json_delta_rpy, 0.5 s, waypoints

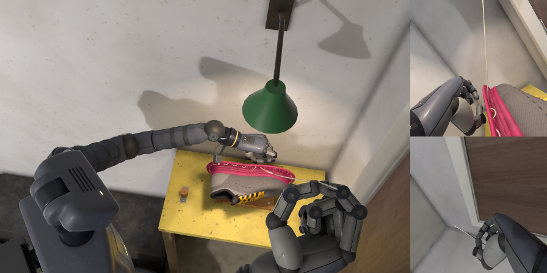R 325 -334 1109, 40 64 66, 82 -57 6, 0, tips 18 39 106, 19 51 108, 7 45 63, -10 43 56, -22 41 51. L 683 71 222, 38 -39 -84, -65 53 -54, 5, tips 17 -33 106, 18 -61 108, 6 -43 75, -10 -40 66, -21 -39 60. Base. Camera 119 -448 1487, 28 47 -83, 87 -50 1

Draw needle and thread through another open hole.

{"right": {"position": {"x": -3.1, "y": -4.6, "z": 9.0}, "rotation": {"roll": 1.5, "pitch": -1.1, "yaw": 0.0}, "thumb": {"thumb_x": 2.2, "thumb_y": 13.9, "thumb_z": -10.0}, "index": {"index_x": 2.4, "index_y": -9.1, "index_z": -5.1}, "ring": {"ring_x": -0.1, "ring_y": 0.3, "ring_z": -0.1}, "little": {"little_x": 0.7, "little_y": -0.9, "little_z": 0.7}}, "left": {"grip": 0.06, "thumb": {"thumb_x": 0.7, "thumb_y": 0.6, "thumb_z": 0.1}, "index": {"index_x": -0.9, "index_y": 0.1, "index_z": 0.4}, "middle": {"middle_x": -0.1, "middle_y": -0.1, "middle_z": 0.6}, "ring": {"ring_x": 0.2, "ring_y": -0.1, "ring_z": 0.4}, "little": {"little_x": 0.3, "little_y": 0.0, "little_z": 0.1}}}
